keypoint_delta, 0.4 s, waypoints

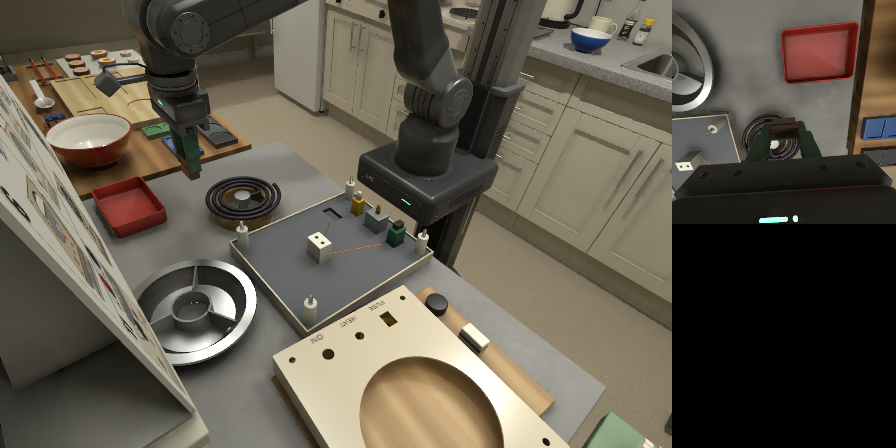R -222 368 578, 0 100 0, -64 0 77, 35. Base. Camera 1345, 5 65 76, 100 -8 0

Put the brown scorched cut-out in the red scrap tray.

R412510501478500528522499474 B500500500
